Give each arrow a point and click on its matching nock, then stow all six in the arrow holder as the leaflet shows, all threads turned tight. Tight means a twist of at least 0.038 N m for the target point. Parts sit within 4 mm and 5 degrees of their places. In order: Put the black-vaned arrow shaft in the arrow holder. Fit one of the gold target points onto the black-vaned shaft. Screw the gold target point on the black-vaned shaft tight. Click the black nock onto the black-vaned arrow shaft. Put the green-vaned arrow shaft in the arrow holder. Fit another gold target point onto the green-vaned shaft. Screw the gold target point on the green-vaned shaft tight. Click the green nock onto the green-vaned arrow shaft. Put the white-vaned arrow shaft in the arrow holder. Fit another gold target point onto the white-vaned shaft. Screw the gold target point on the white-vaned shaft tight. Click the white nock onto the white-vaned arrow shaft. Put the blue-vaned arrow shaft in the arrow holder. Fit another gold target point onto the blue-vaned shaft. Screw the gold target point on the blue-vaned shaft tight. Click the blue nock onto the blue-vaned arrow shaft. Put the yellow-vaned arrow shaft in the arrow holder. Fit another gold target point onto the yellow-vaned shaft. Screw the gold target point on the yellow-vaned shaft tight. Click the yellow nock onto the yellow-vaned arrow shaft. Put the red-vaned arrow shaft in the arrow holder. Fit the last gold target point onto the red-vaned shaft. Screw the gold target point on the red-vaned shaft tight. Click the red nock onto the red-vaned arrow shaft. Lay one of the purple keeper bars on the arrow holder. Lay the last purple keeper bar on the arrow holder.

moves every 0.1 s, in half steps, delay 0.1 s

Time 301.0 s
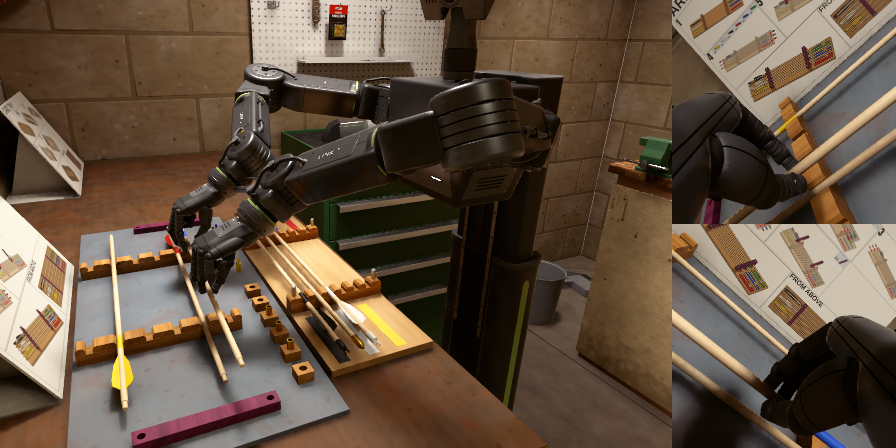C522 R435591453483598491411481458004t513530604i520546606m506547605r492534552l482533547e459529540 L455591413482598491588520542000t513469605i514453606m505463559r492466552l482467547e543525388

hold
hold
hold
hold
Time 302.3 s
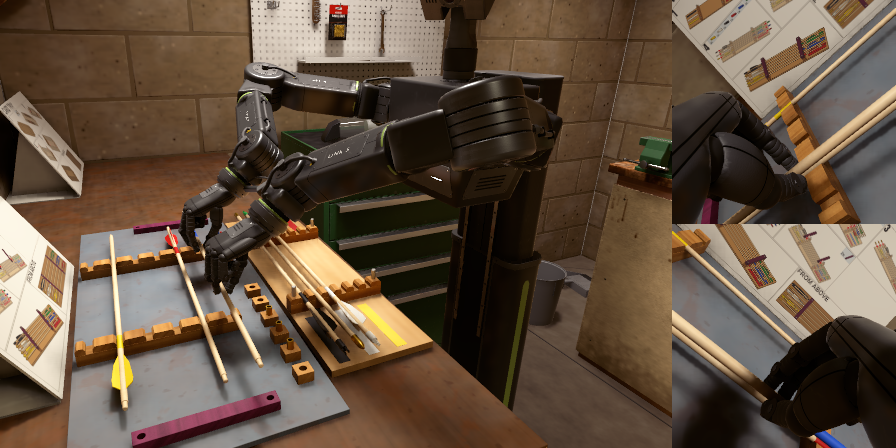C522 R438592454485599493411483458004t513530604i520546606m506547605r492534552l482533547e459529540 L458592414485599493589517543000t513469605i514453606m505463559r492466552l482467547e544524387

R502442502e500446498 L502442502e498446500
R502442502e500444498 L502442502e496444503
R502452502t500504499m500499500e500454498 L500452502e496454503
R502472502 L500472502e494470503
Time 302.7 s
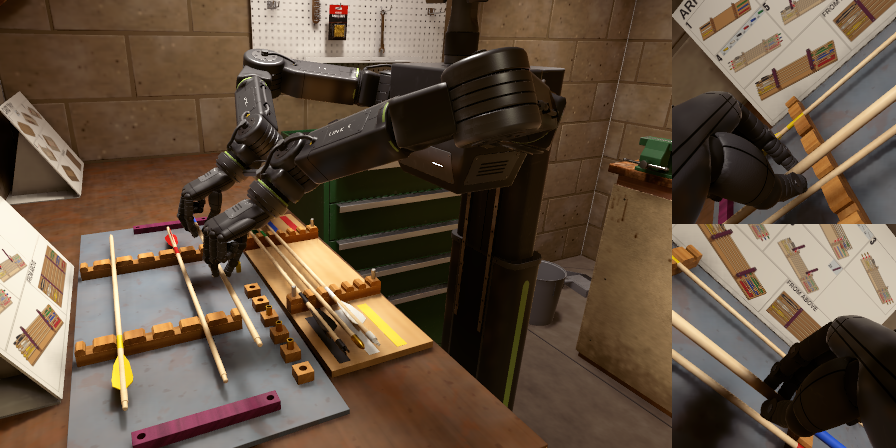C522 R438583454484599493411483458004t513530604i520546606m506547605r492534552l482533547e459520540 L458583414485599493589517543000t513469605i514453606m505463559r492466552l482467547e544516387

Le498488500
hold
hold
R502496502 L502496502
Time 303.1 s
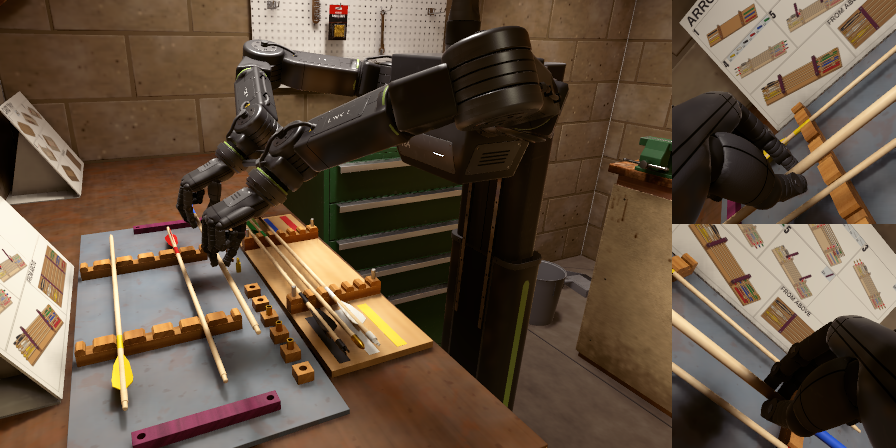C522 R438580454485599493411483458004t513530604i520547606m506547606r492534552l482533547e459517540 L458580414485599493589517543000t513469605i514453606m505463559r492466552l482467547e544512387

hold
hold
B497499500
B488497500
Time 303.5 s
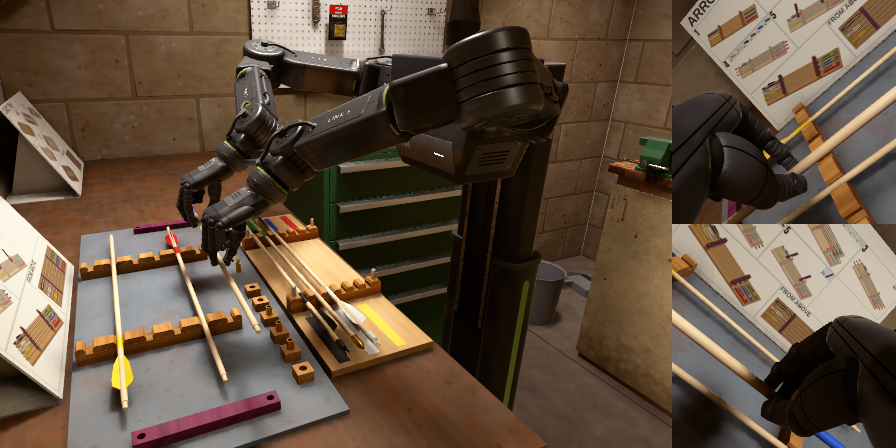C522 R438580454485599493411483458004t513530604i520547606m506547606r492534552l482533547e459516540 L458580414485599493589517543000t513469605i514453606m505463559r492466552l482467547e544512387

B475495500
B462492499
B451489499
B443487499
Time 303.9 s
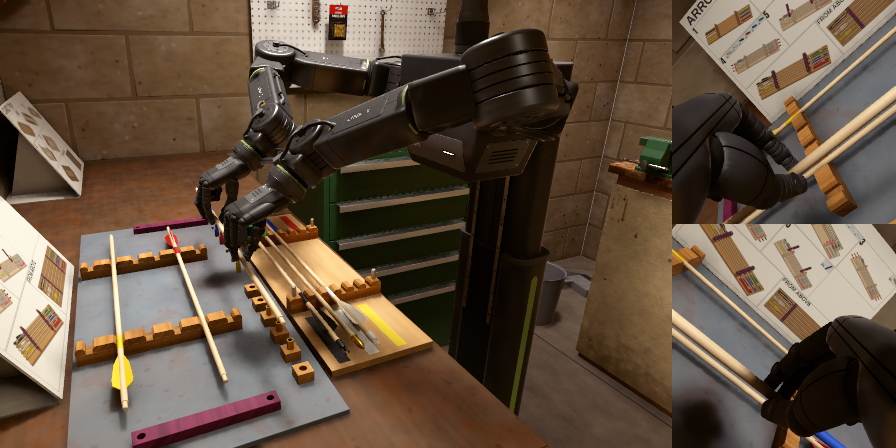C522 R445580459485599493411483458004t513530604i520547606m506547606r492534552l482533547e467516546 L465580419485599493589517543000t513469605i514453606m505463559r492466552l482467547e552512393

B440486499
B440486499
B444488499
L498502498 B451489499
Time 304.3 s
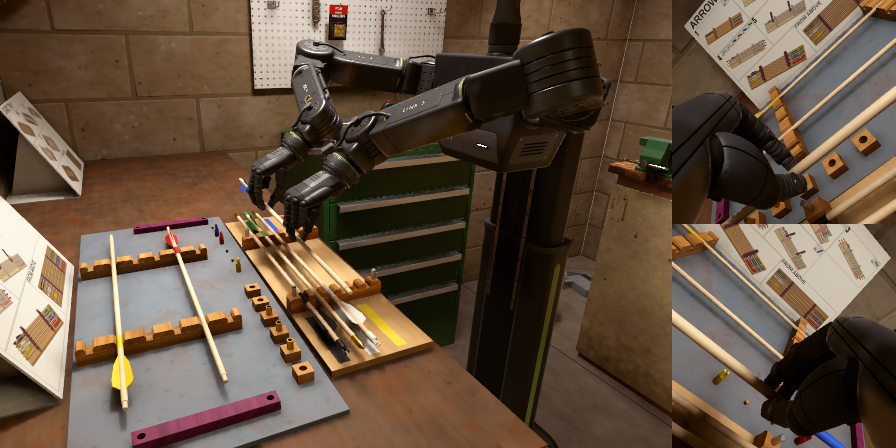C522 R466579477484598493411483458004t513530604i520547606m506547606r492534552l482533547e487516562 L485579436484599493589517542000t513469605i514453606m505463559r492466552l482467547e571512409

B462491499
B474494500
B488498500
hold
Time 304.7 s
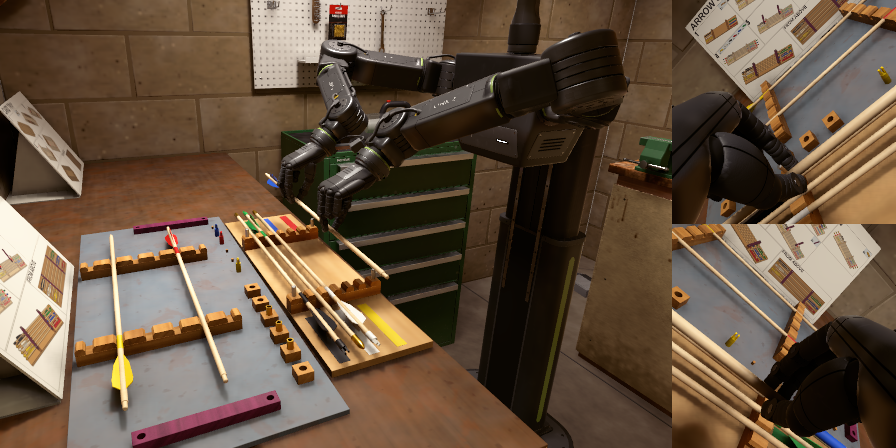C522 R480579489484598492411483458004t513530604i520547606m506547606r492534552l482533547e500517573 L499579448484598492589517542000t513469605i514453606m505463559r492466552l482467547e584512420

hold
hold
hold
hold
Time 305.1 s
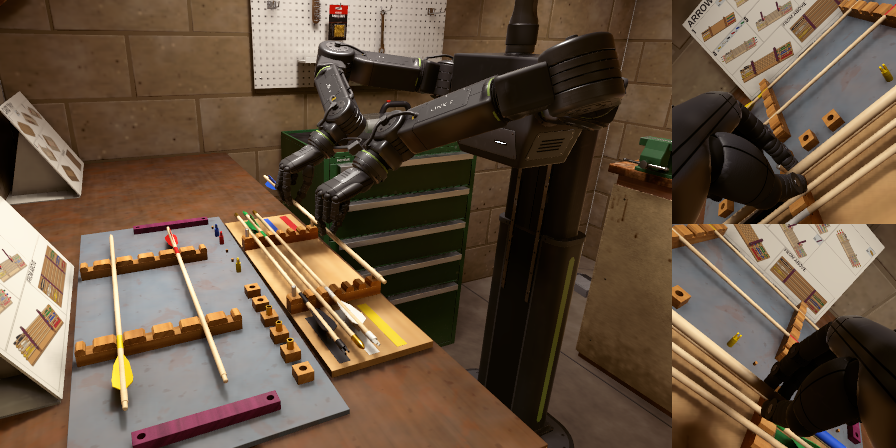C522 R479580487485599493411483458004t513530604i520547606m506547606r492534552l482533547e501517573 L498581447485599493589517542000t513469605i514453606m505463559r492466552l482467547e585512420

hold
hold
hold
R498532500 L498532500
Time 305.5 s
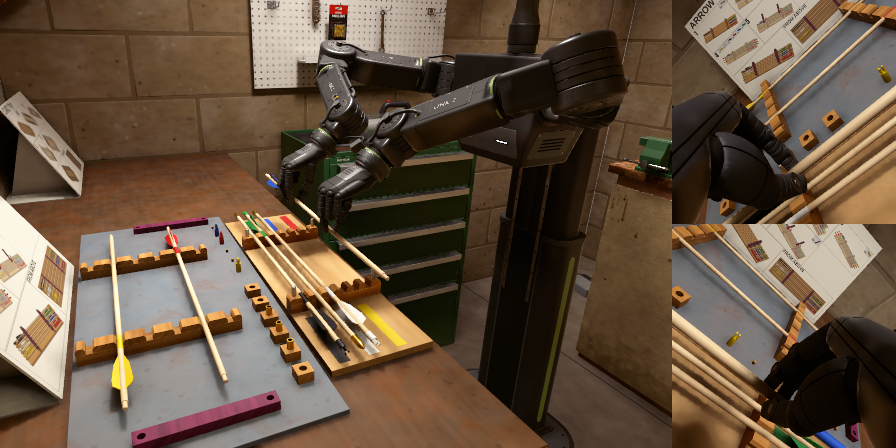C522 R480580488484599493411483458004t513530604i520547606m506547606r492534552l482533547e501516573 L499580447485599493589517542000t513469605i514453606m505463559r492466552l482467547e585512420

R498562500 L498562500
R496588501 L498588500
R494592501500498500500e497554484 L496590501e473552509
R496568501e500536488 L498566500
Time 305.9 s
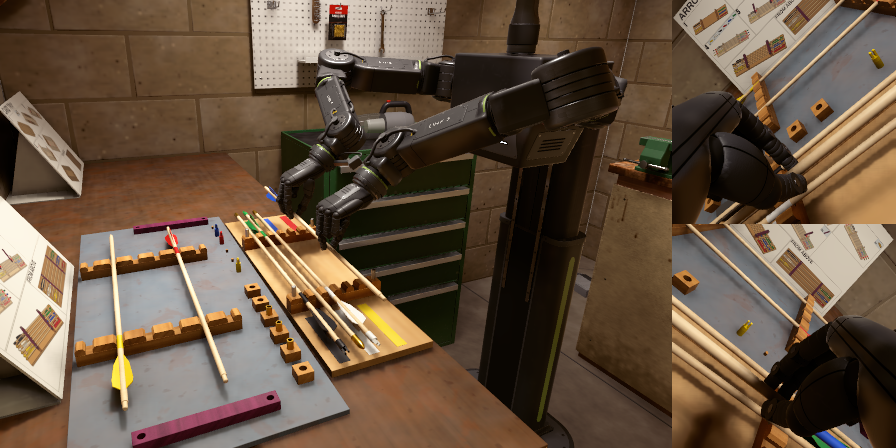C522 R479590488485599493411483458004t513530604i520547606m506547606r492534552l482533547e500522572 L498590447485599493589517542000t513469605i514453606m505463559r492466552l482467547e583517420

L500536502
hold
hold
hold
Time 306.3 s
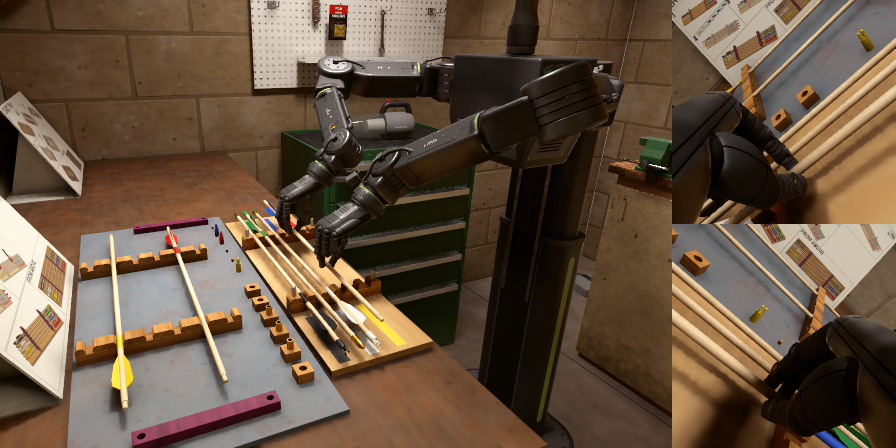C522 R478596488485599493411483458004t513530604i520547606m506547606r492534552l482533547e500526570 L498597447485599493589517542000t513469605i514453606m505463559r492466552l482467547e581522421

hold
hold
hold
R500498502 L500498502
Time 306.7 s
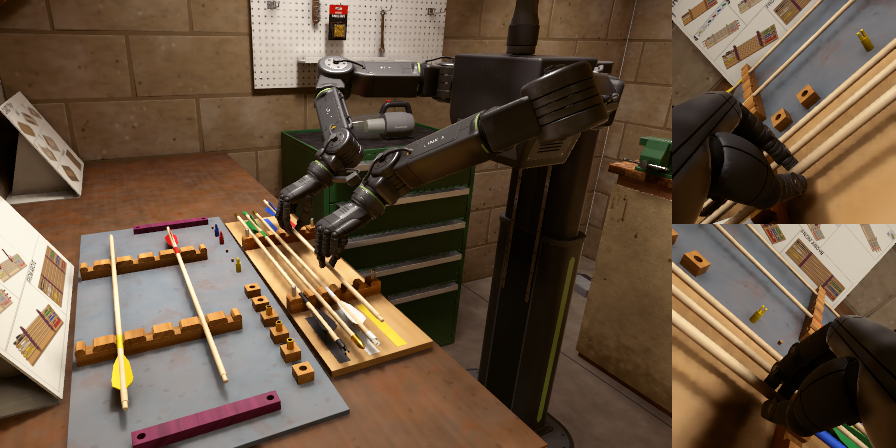C522 R478596488485599493411483458004t513530604i520547606m506547606r492534552l482533547e500526570 L498597447485599493589517542000t513469605i514453606m505463559r492466552l482467547e581522421

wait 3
R502514498 L504510499500498500500
R506526497 L508522499
R506536497 L508532499
R504532497498500502500 L506532499
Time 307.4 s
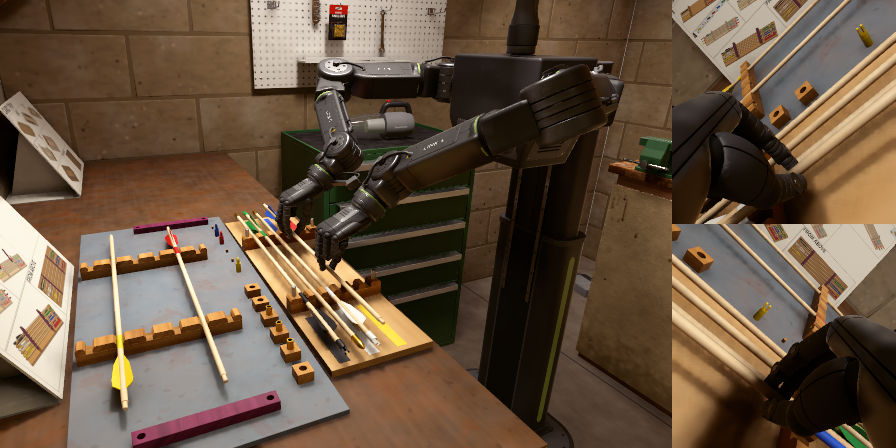C522 R478599487485599493411483458004t512530604i520547606m506547606r492534552l482533547e500527570 L498599447485599493589517543000t513469605i514453606m505463559r492466552l482467547e580523421

R502522500 L504522501
R502510502 L502510502498500502500
Ri499497499m500498499
hold
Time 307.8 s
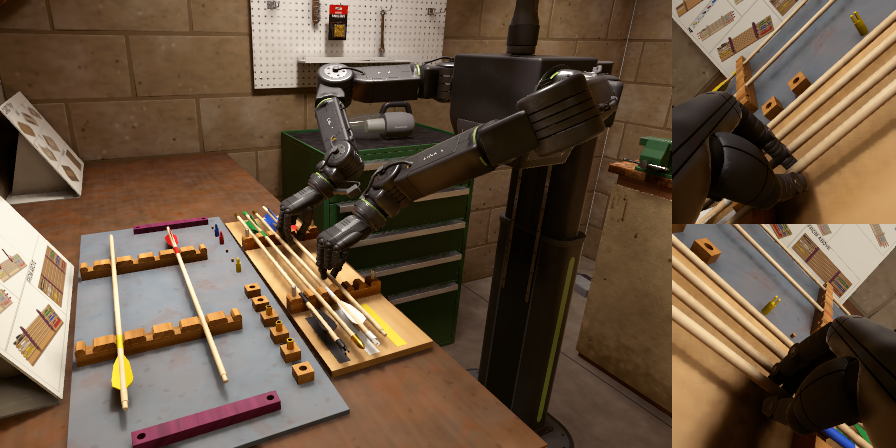C522 R478603487484598492411482458001t513532604i520545605m506546605r492534552l482533547e501531569 L498602447484598492589517543000t513469605i514453606m505463559r492466552l482467547e580526421

L502498500500500500500
Ri500499500
hold
hold
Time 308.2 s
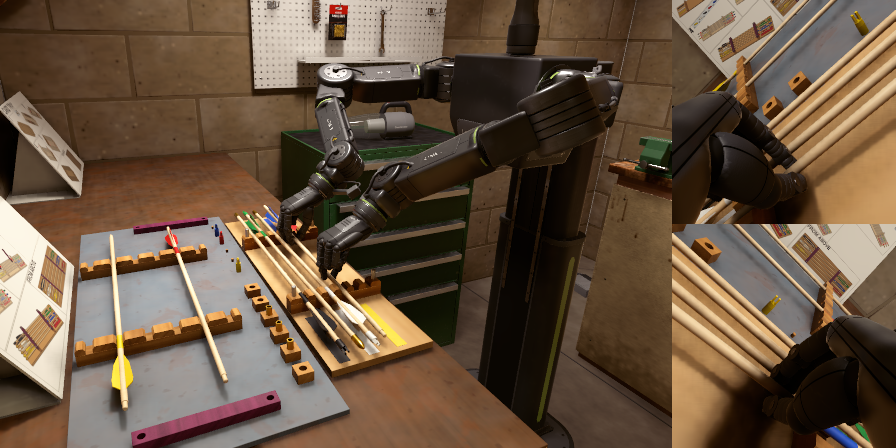C522 R478603487484598492411482458000t513533604i519544605m506545604r492534552l482533547e501531569 L498603446484598492589518543000t513469605i514453606m505463559r492466552l482467547e580526421

Rt500499500 Lt500498499i500503499
Rt500497500i500503500m500503500r500500501l500500501 Lt500499500i500499500
Rt500495501i500507501m500506501r500500502 Lt500501500
Rt500495501i500508501m500507501l500500501 Lt500502500i500498500
Ri500505500m500507501r500500502l500500501 Lt500502500i500498500
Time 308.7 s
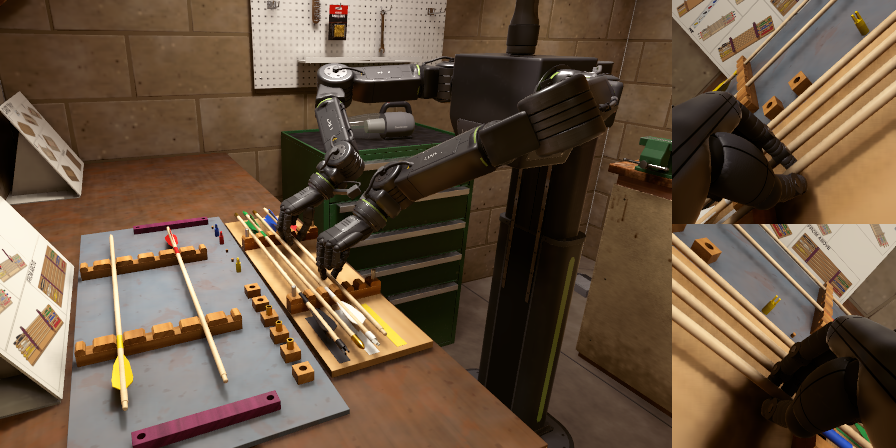C522 R479603487484598492411482458006t513529604i520548605m506547604r492534554l482533548e501531569 L499602446484598492589518543000t513470605i514452606m505463559r492466552l482467547e580526421

Rl500500501 Lt500503500i500497500
Rm500505501l501500501 Lt500504500i499496500m500500501r500500501l500500501
Rm500506502 Lt500502500m500500502r500500502
Li499499499
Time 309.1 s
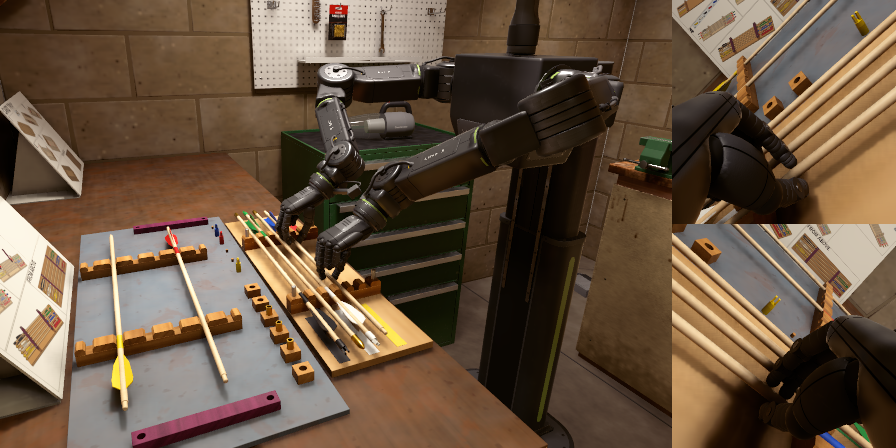C522 R479603487484598492411482458011t513527605i520551605m505550604r492534555l482533549e501531569 L499602446484598492589518543004t513473605i514449606m505463559r492466552l482467547e580526421

Lm500500502r500500502l500500501
R500496502m500506503 L500488502t500499500l500500501
R500488502m500507503 L500470502
R500482500 L500450492502496502500t500503499i500496500l501500501e513468493
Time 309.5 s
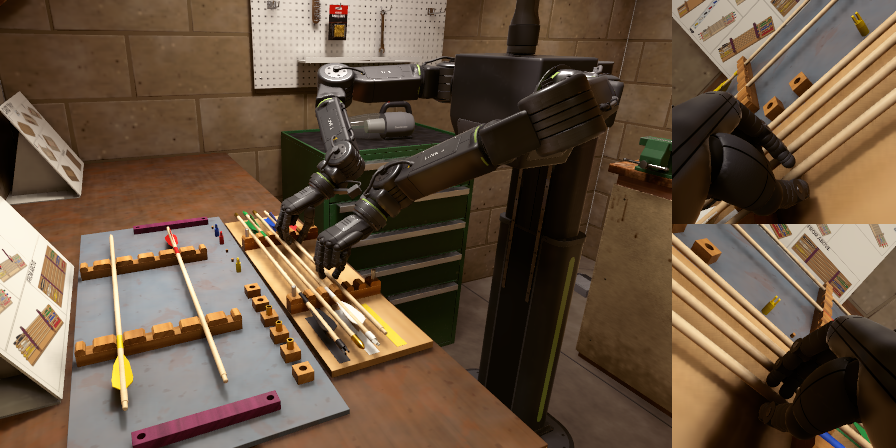C522 R479602487484598492411482458012t513527605i520552605m505551605r492534555l483533550e501531569 L499602446484598492589518543005t513474605i513448605m505463562r492466555l482467549e580526421

R500476500 L501440473509492506500e524466487
R500474500500500498500t500506500i500496500m500495500 L502440455514488512500t500503500
R502474502501500496500m500492499 L501450439521482514500
R502478502503500493500t500506500i500495500m500491498 L503464430526478518500
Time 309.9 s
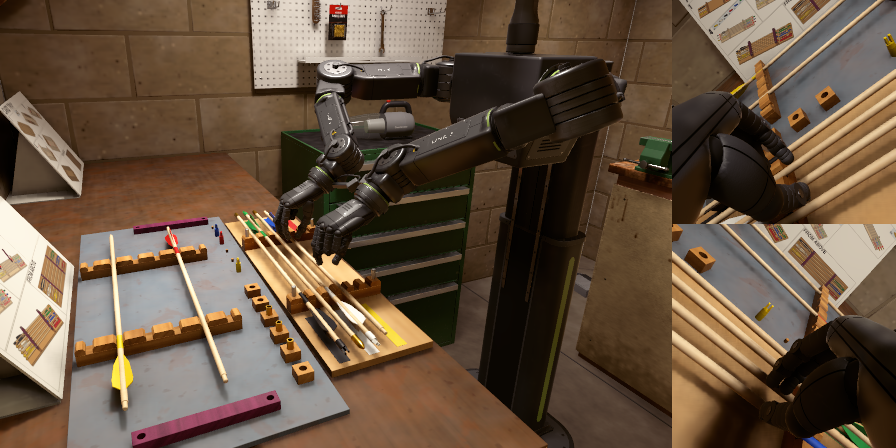C522 R478599487484598492411482458009t513529605i520550605m505553607r492534555l483533550e501529569 L498592442480598497586519548010t513477604i513445605m505463562r492466555l482467550e584521419

R502478502504500491500t500505500i500495500m500493499 L502478422530476519500
R500478500506500489500t500505500i500495500m500494500 L501490420530474521500
R500478500508500486500t500502500i500497500m500499500 L502496422530474521500
R500478500509500484500t500507498i499497499m500497499r500500499 L502498424528474521500
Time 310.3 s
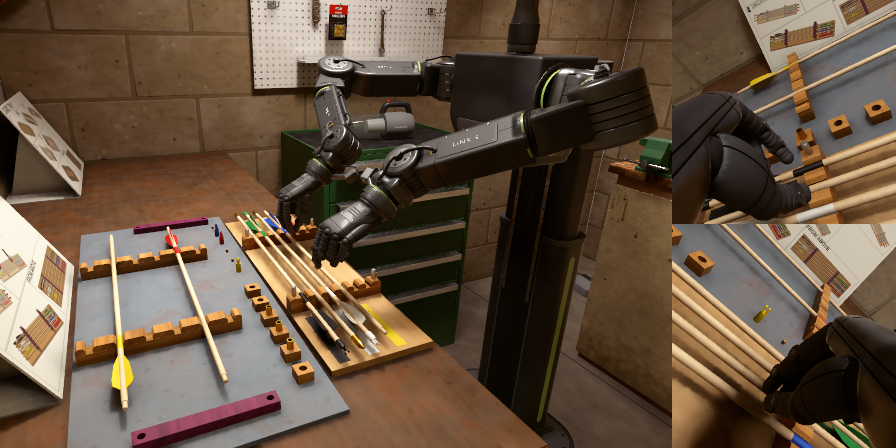C522 R479596487489599494410487457000t513535605i520545606m505545606r492534555l483533550e500526570 L498589431471595508577518561010t513477605i513445605m505463562r492466555l482467550e594523414

R500480502509500482500t501511496i499495498m500495497r500500497l500500498e502478491 L503500428528476521500e534522487
R500482502505500485500t501511496i499494498 L503500428528476521500e529518491
Rt500505498i500497499m500498499l500500498 L501500431528476521500
R502494502501500496500r499500498l500500498 L501500429528474521500
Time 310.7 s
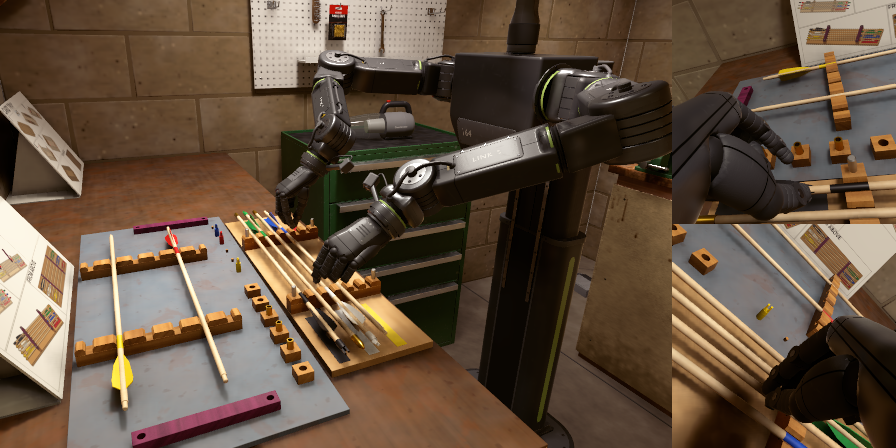C522 R479592487499600499410499457000t513538604i520543605m506543605r492534553l482533548e501522569 L497589417457588520564514575010t513477605i513445605m505463562r492466555l482467550e600527412

L502502426530474521500
Rr500501498l500501499 L502504424528474521500
Rr500501499 L502512424528476521500
L500524427526478520500
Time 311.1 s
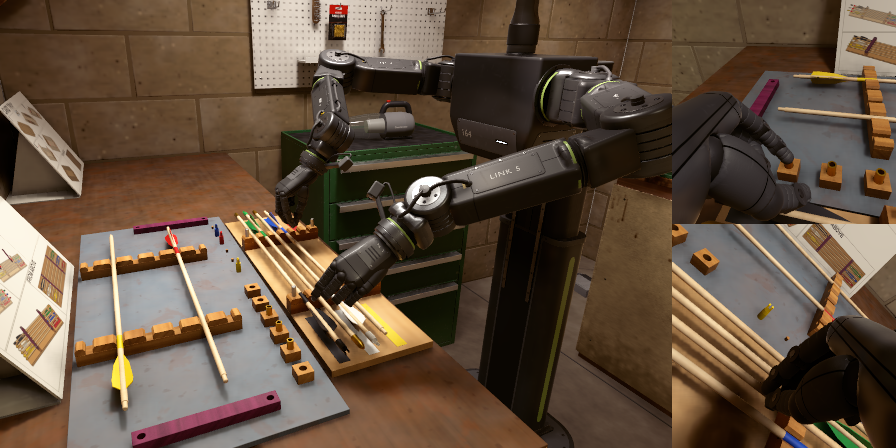C522 R479592486500600500410500457000t513537604i520543605m506543605r492534551l482533546e501522569 L497589406445579527553508585010t513477605i513445605m505463562r492466555l482467550e604531410

L501540431521480516500
L502540445514486512500
L502528467
R501498504
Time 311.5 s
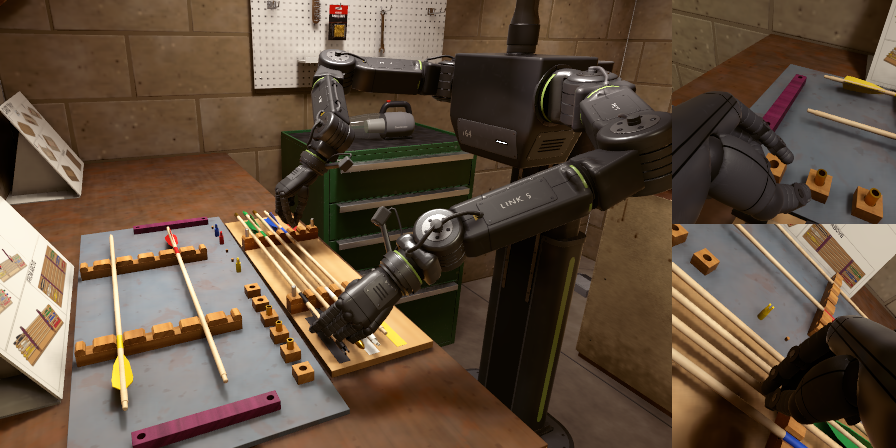C522 R479592486500600500410500457000t513537604i520543605m506543605r492534551l482534546e501522569 L496595393434569530542500591010t513477605i513445605m505463562r492466555l482467550e605537411

L502502500500498500500
hold
hold
L500498502
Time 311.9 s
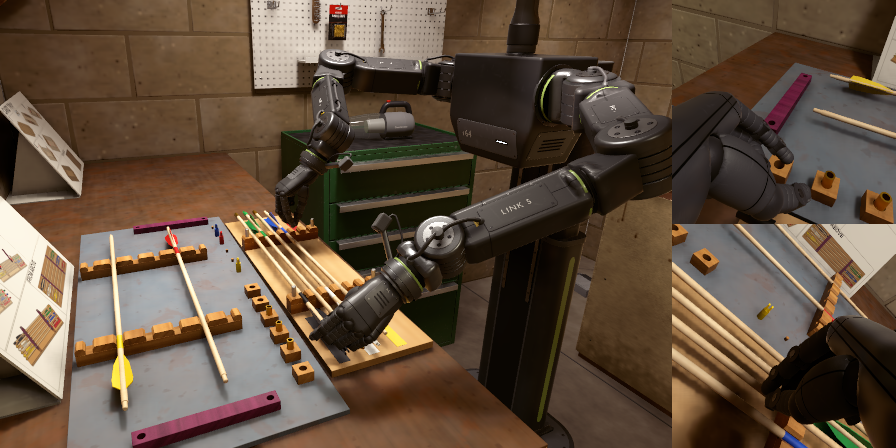C522 R479592487500600500410500457000t513537604i520543605m506543605r492534551l482534546e501522569 L497596392434568530541500591010t513477605i513445605m505463562r492466555l482467550e604538411

hold
L491504506
L471516509
L458526514
L454532515498500502500
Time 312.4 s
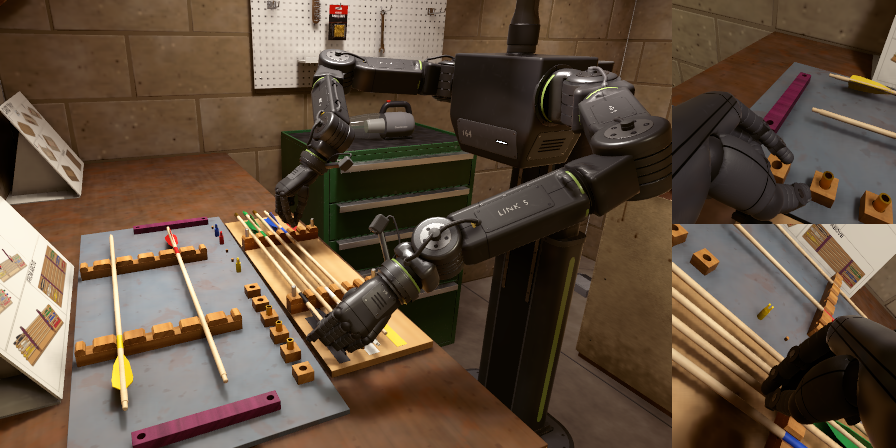C522 R479592486500600500410500457000t513537604i520543605m506543605r492534551l482534546e501522569 L495597392434568530541500591010t513477605i513445605m505463562r492466555l482467550e602539412

L460530516e451522523
L470526514e457520520
L478518512500500500500e469514518
Le480510512
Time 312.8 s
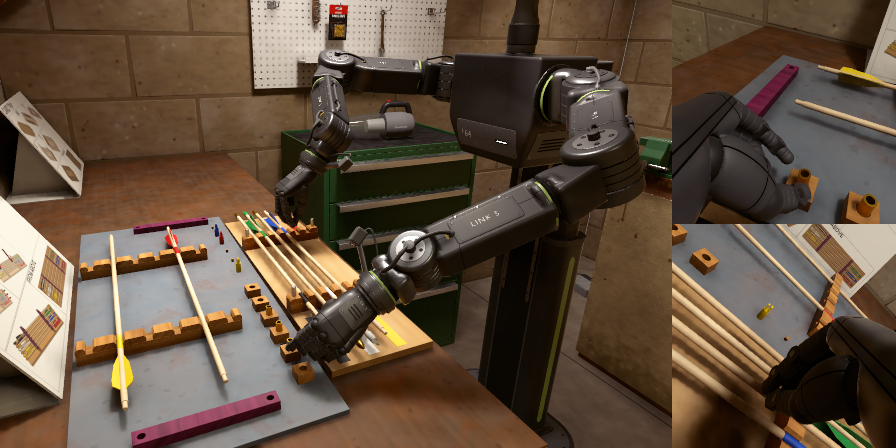C522 R479592486500600500410500457000t513537604i520543605m506543605r492534551l482534546e501522569 L488602394433568530541500591010t513477605i513445605m505463562r492466555l482467550e595543415

hold
L501500506
hold
hold
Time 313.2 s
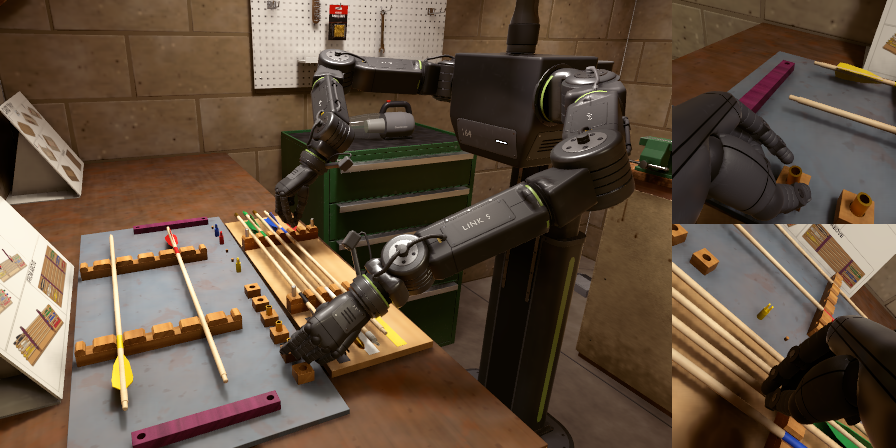C522 R479592487500600500410500457000t513537604i520543605m506543605r492534551l482534546e501522569 L486604395433568530541500591010t513477605i513445605m505463562r492466555l482467550e593544416

Lt500496500i500502500
Lt500494500i500504500
Lt500496500
Lt499500499i500504500
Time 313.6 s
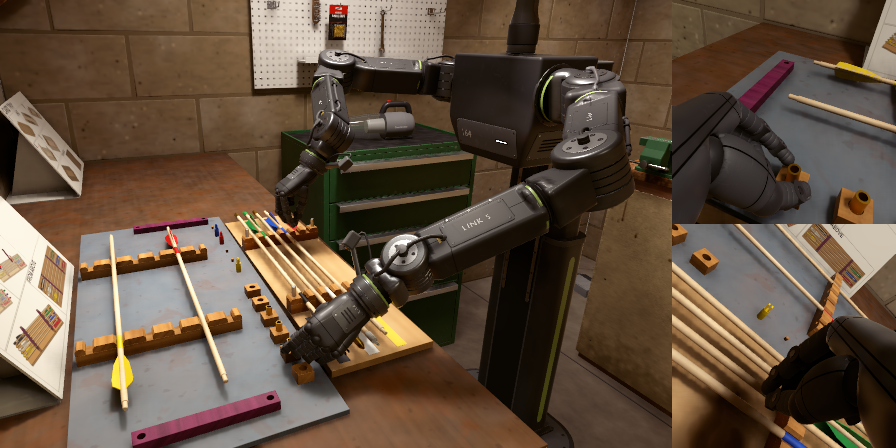C522 R479592487500600500410500457000t513537604i520543605m506543605r492534551l482534546e501522569 L486604395433568530541500591007t513475605i513447605m505463562r492466555l482467550e593544416

Lt499500499i500504500
Li500504500
Li500505500
Li500505500
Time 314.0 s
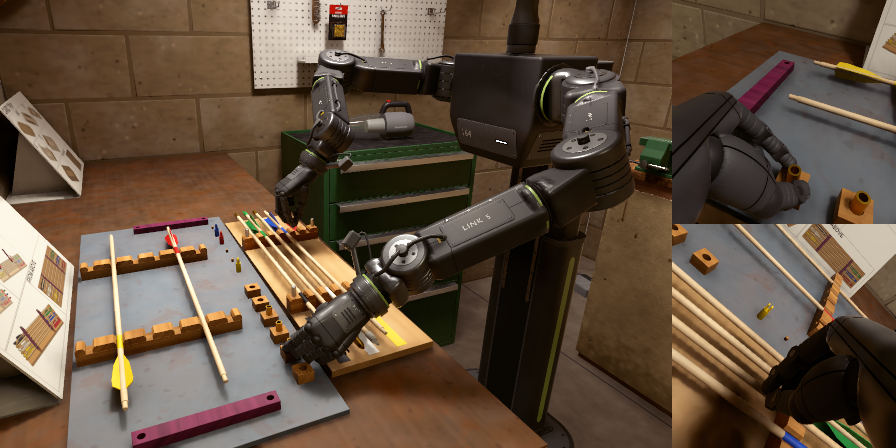C522 R479592487500600500410500457000t513537604i520543605m506543605r492534551l482534546e501522569 L486604395433568530541500591005t513475604i513452605m505463562r492466555l482467550e593544416

Li501505500
Lt500498500i501503499
Lt500495499i501505498m500500498r500500499l500500499
Lm500500497r500500497l500500498
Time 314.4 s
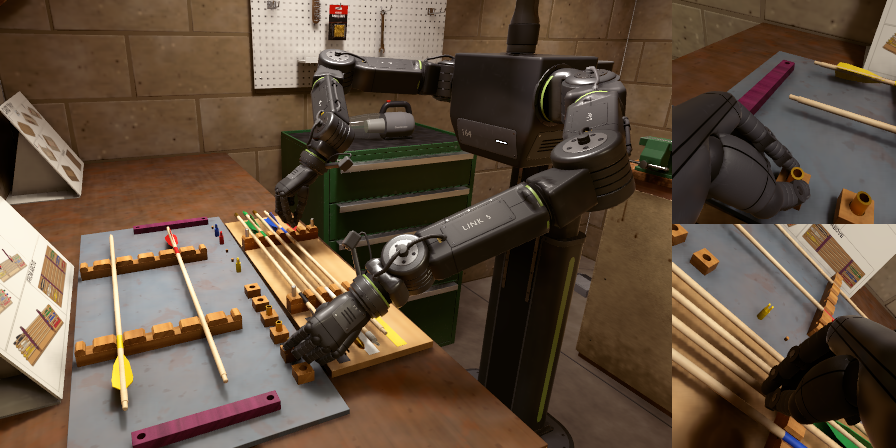C522 R479592486500600500410500457000t513537604i520543605m506543605r492534551l482534546e501522569 L486604395433568530541500591003t513475604i514455606m505463562r492466555l482467550e593544416

Lt500494499i500505499
Lm500500498l500500498
L500496502i501506498m500500498r500499498
L500488502
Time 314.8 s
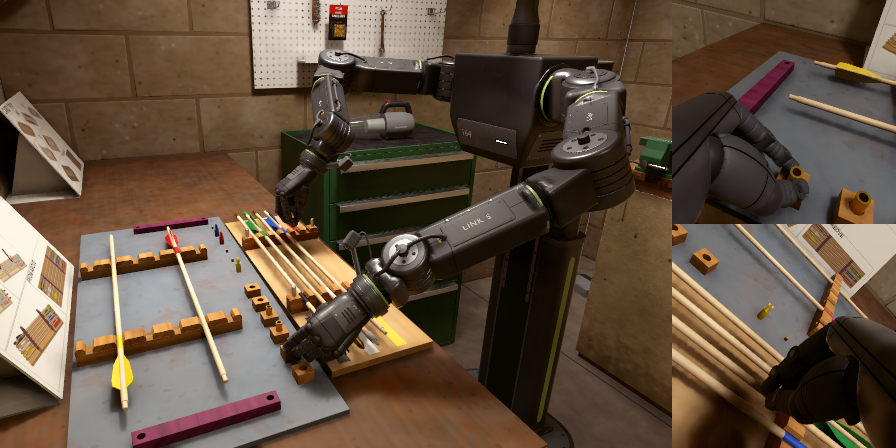C522 R479592487500600500410500457000t513537604i520543605m506543605r492534551l482534546e501522569 L486604395433568530541500591002t513473604i513454606m505463559r492466552l482467547e593544416

R500500502 L500476502
R501506504 L505462503498500498500
R503514504 L509452502495502497500
R503520504 L519448503490504492500
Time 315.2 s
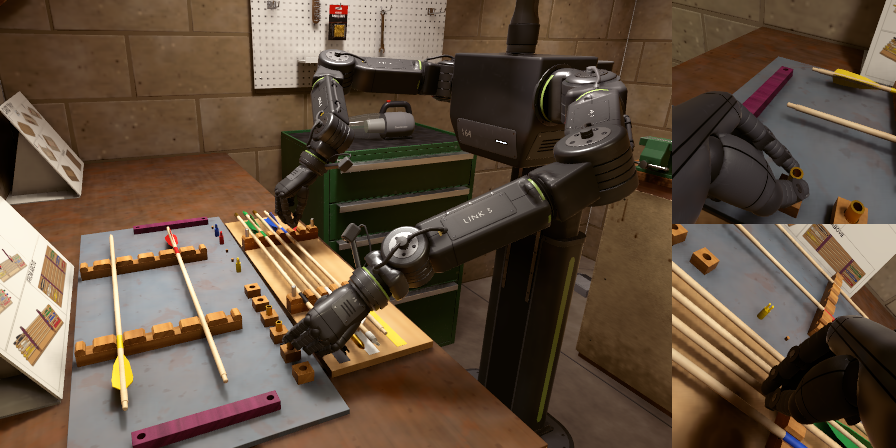C522 R479593487500600500410500457000t513537604i520543605m506543605r492534551l482534546e501522569 L486600395434569530541500591002t513473605i514455606m505463558r492465551l482467547e593542415

R503524504 L527448505485506487500e516442487
R503522504 L531456504483508485500e518446488
R503520504 L531464504481508483500e513452492
R500512502 L531474504478508482500e509458494
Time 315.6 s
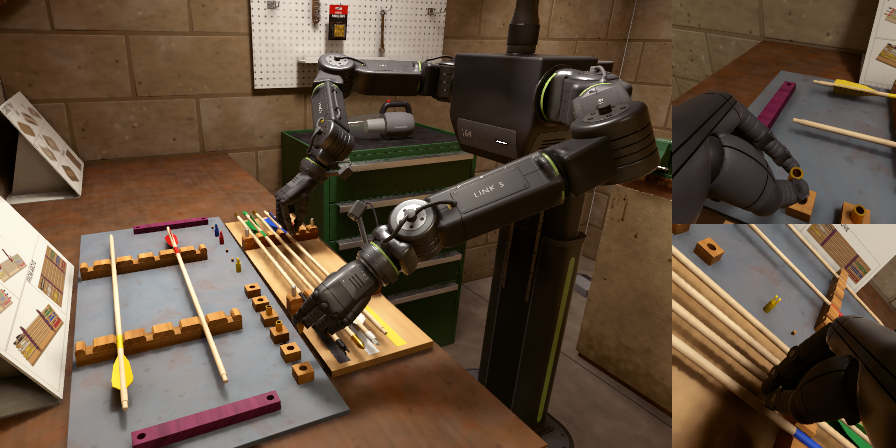C522 R479597487500600500410500457000t513537604i520543605m506543605r492534551l482534546e501524568 L490592395439575526544505590002t513473605i514455606m505463558r492465551l482467547e596534413

R500506502 L530478507476508480500
L530484507471510477500
L532486506469512473500
L532490506466512472500
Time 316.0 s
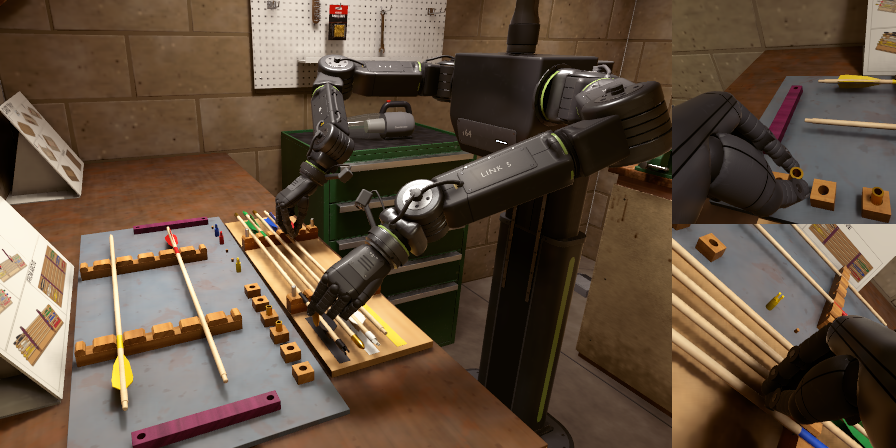C522 R479598487500600500410500457000t513537604i520543605m506543605r492534551l482534546e501525568 L495589395450585517549512586002t513473605i514455606m505463558r492465551l482467547e599527412

L532492506464512472500
L528494507467512474500e500492500
L526496507469512473500
L524496508471510475500t501494499i500504499l500499499
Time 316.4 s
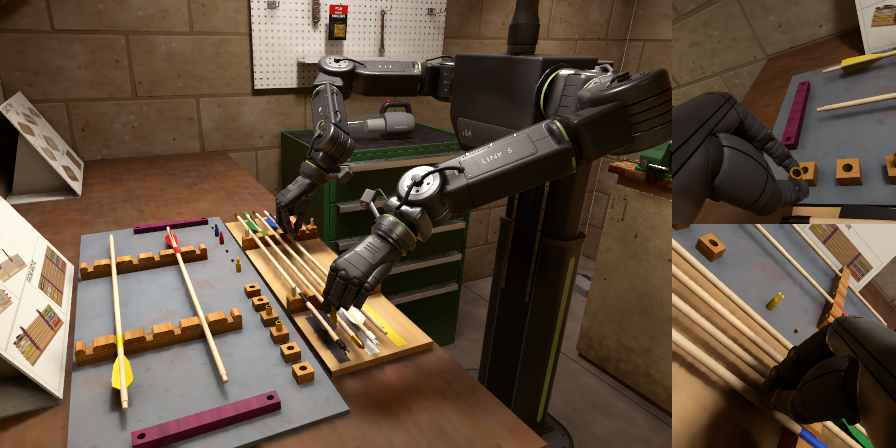C522 R479598487500600500410500457000t513537604i520543605m506543605r492534551l482534546e501525568 L501589395464593502558520579002t513473605i514455606m505463558r492465551l482467547e600523412

L524498508471510475500
L524498508473510477500e496502501
L524496508473510477500
L523498506473510477500
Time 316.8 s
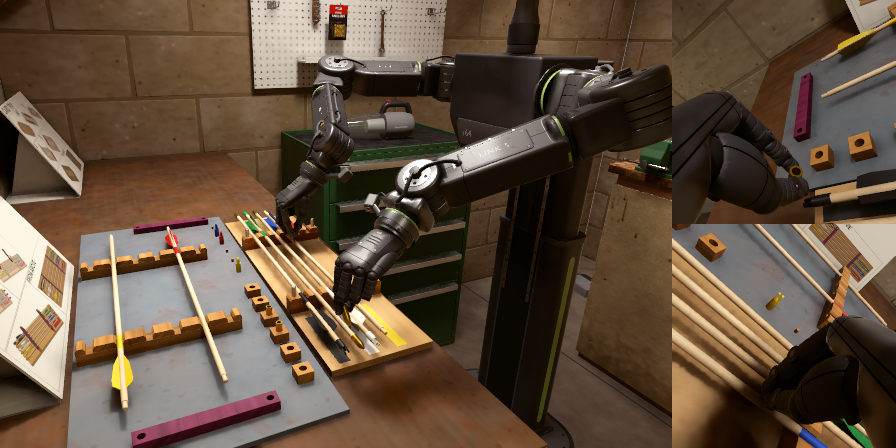C522 R479598487500600500410500457000t513537604i520543605m506543605r492534551l482534546e501525568 L505589395478597488566524572001t513472605i513454606m505463558r492465551l482466546e600522412

L523498506473510475500
L523498506475510474500
L523498506474510472500e494504501
L528500507472510471500e494506501
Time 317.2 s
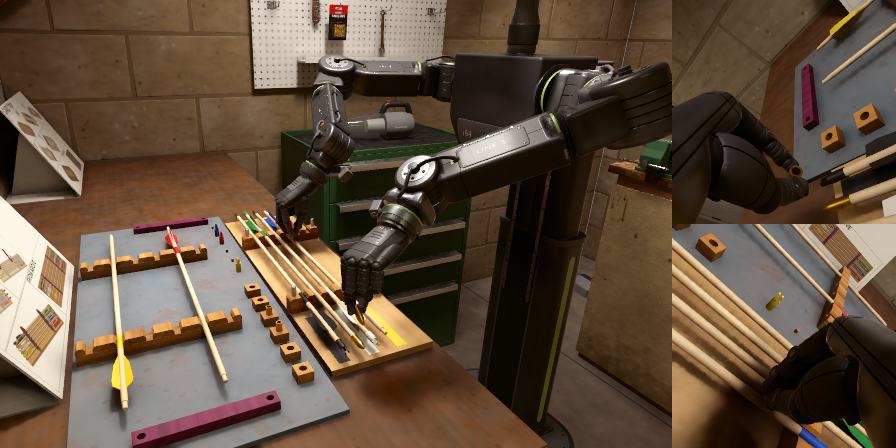C522 R479598487500600500410500457000t513537604i520543605m506543605r492534551l482534546e501525568 L509589395490596474573524564001t513472605i513454606m505463558r492465551l482466546e600521412

L530502507470512469500e489500504
L532502506467514467500e489502504
L534504508469514467500e494508501
Rt501504498m499498499 L534506508472512469500
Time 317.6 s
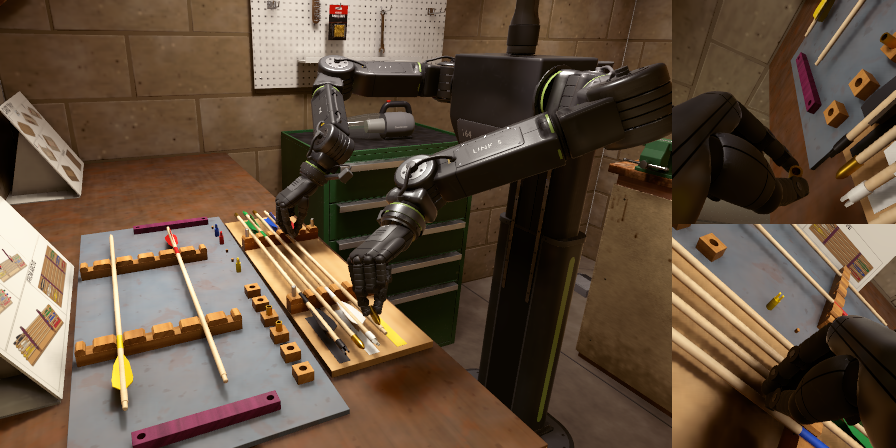C522 R479598487500600500410500457000t513537604i520543605m506543605r492534551l482534546e501526568 L514589396505591458581521554001t513472605i513454606m505463558r492465551l482466546e599521412

L534510506474510472500
Rt500505499m500498499 L531514504477508478500
L529516505483506483500
L530526507485506487500
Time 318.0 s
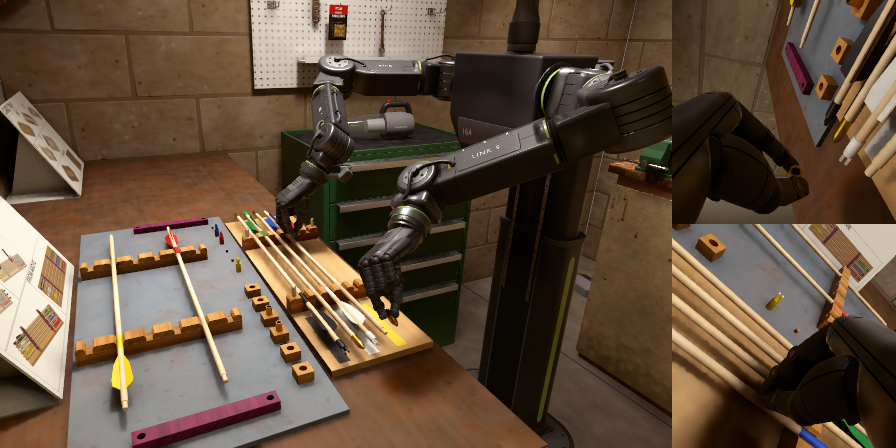C522 R479598487500600500410500457000t513537604i520543605m505543605r492534551l482534546e501525568 L520591396515582445587515546001t513472605i513454606m505463558r492465551l482466546e599523412

L532538508487504486500
L520544508490504490500
L506542509
Rr500500501 L498530509
